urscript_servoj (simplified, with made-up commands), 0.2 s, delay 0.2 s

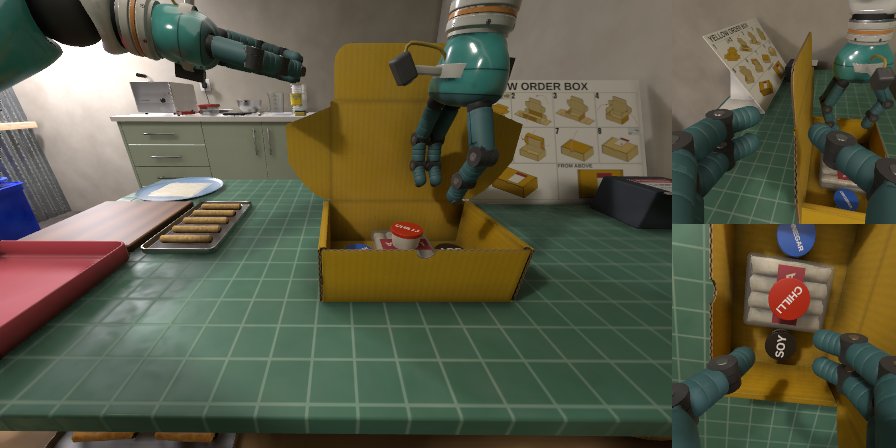R joints 92 55 -62 101 87 -92 54, 504 -130 130, 3 5 -100, 98 20 4, 42, tips 0 -30 145, 12 29 147, -12 29 147. L joints 59 41 -12 93 103 -61 37, 582 60 259, 23 -95 -21, -97 -21 -13, 35, tips 0 27 145, 12 -25 146, -12 -26 146. Torso joints 433. Base. Head 0 26. Camera 195 1 221, 90 0 -43, 0 -100 0
right: servoj([1.6115, 0.9602, -1.0801, 1.7587, 1.5166, -1.6038, 0.9383])
right: rq_move(169)
right: set_thumb([0.000, -0.030, 0.145])
right: set_index([0.012, 0.029, 0.147])
right: set_middle([-0.012, 0.029, 0.147])
left: servoj([1.0287, 0.7118, -0.2040, 1.6188, 1.8029, -1.0682, 0.6467])
left: rq_move(183)
left: set_thumb([0.000, 0.027, 0.145])
left: set_index([0.012, -0.025, 0.146])
left: set_middle([-0.012, -0.026, 0.146])
set_torso([0.433])
set_base([0.000, 0.000, 0.0000])
set_head([0.0000, 0.4492])

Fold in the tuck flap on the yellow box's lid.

right: servoj([1.4087, 1.3269, -0.9100, 1.8531, 1.6653, -1.4355, 0.5924])
right: rq_move(182)
right: set_thumb([0.000, -0.029, 0.146])
right: set_index([0.012, 0.028, 0.146])
right: set_middle([-0.012, 0.028, 0.146])
left: servoj([1.0317, 0.7046, -0.2123, 1.6199, 1.7937, -1.0609, 0.6519])
left: rq_move(182)
left: set_index([0.012, -0.026, 0.146])
set_base([0.000, 0.000, -0.0001])
set_head([0.0020, 0.4478])
